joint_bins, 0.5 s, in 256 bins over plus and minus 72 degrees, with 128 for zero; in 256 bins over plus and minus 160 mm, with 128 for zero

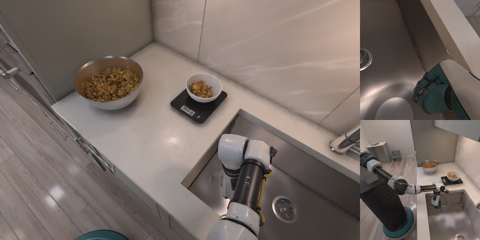R joints 6 63 52 -137 91 -25, 260 -685 885, 26 -26 -93, -96 1 -27, 0, tips 15 41 124, 19 53 125, 2 50 125, -12 44 120, -28 50 109. Torso joints 442. Camera 91 -436 1550, 58 -10 -81, -11 -99 4

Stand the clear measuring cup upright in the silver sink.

145 111 97 106 109 118 0 128 128 128 128 128 128 128 128 128 128 128 128 128 128 128 128
